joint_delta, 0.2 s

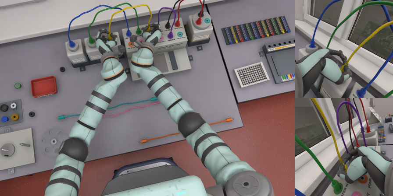R joints 53 0 -13 49 -34 -66 169, 728 -141 844, 89 18 -43, 18 -98 -3, 0, tips 16 32 89, 17 46 91, 5 37 53. L joints 53 4 -30 63 -13 -60 154, 704 10 881, 73 -53 -42, -57 -82 3, 0, tips 20 -33 89, 22 -46 91, 5 -38 53. Torso joints 225. Base. Camera 188 -15 1801, 25 -6 -97, -22 -98 0

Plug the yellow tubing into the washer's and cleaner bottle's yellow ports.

R511500495459487517525500t500508497i501491496m500500500 L503499503494504499496500t496493497i496509495m500500500 T498 B500500500
